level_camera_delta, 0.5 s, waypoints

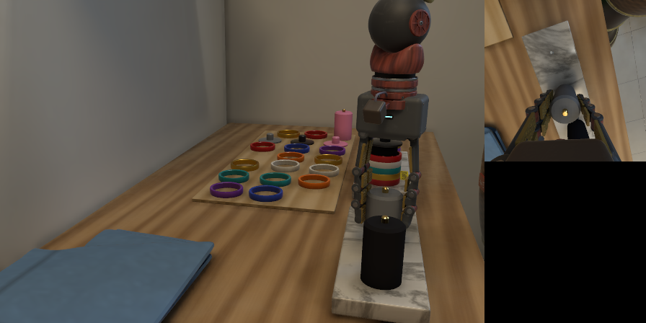R 215 285 719, -1 100 0, 86 0 -51, 52. Base. Camera 372, 0 27 96, 100 1 0

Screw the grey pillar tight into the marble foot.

R500500499500500500514 B500500500
